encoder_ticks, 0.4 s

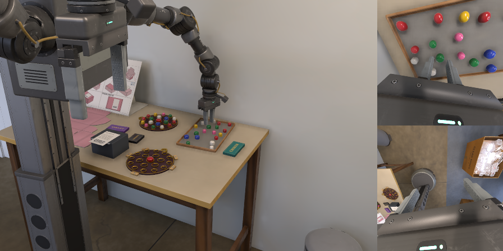R joints -13 138 16 107 -72 43 126, 413 -479 592, 0 0 -100, 0 -100 0, 110. L joints 56 72 -117 70 -30 7 -113, 300 668 44, 0 0 -100, -47 -88 0, 31. Torso joints 912. Base. Camera 687 -928 779, -27 87 -42, 96 30 0
1904,3614,2232,3261,1234,2538,3487,110,2680,2870,717,2848,1712,2127,761,31,912,0,0,2048

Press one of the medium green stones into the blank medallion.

1905,3614,2232,3261,1234,2538,3487,110,2648,2843,717,2812,1740,2140,769,31,912,0,0,2048
